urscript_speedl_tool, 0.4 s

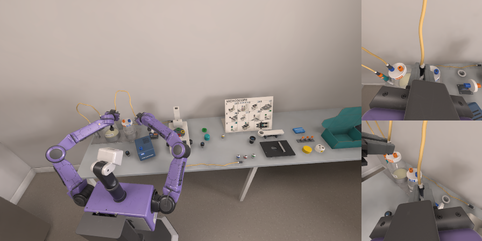R -391 889 1002, -59 48 65, 66 -18 73, 14. L -559 848 1026, -13 44 89, 96 29 0, 14. Base. Camera 1185, -4 68 73, 100 6 0

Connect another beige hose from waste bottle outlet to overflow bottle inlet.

speedl(in_tool([0.001, -0.002, 0.000, 0.00, 0.00, 0.00]), a=5) # right
rq_move(254) # right
speedl(in_tool([-0.001, -0.002, -0.001, 0.00, 0.00, 0.00]), a=5) # left
rq_move(254) # left
set_base([0.000, 0.000, 0.397])
